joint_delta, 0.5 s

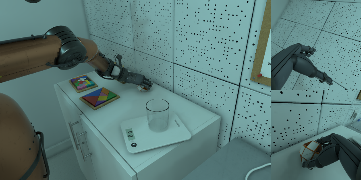R joints -10 91 18 53 61 -54 -12, 701 40 843, 59 30 -75, 47 -88 2, 63, tips 13 4 105, 17 82 107, 4 77 105, -11 77 102. L joints -19 13 1 125 20 -65 37, 550 93 1351, 86 -51 2, -46 -79 -40, 81, tips 13 10 103, 18 -89 104, 3 -89 105, -11 -90 102. Torso joints 164. Camera 198 -670 1289, 47 74 -48, 81 -58 -9

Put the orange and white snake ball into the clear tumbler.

R526370500679495462551484t500509500i500496501m500492499r500499500
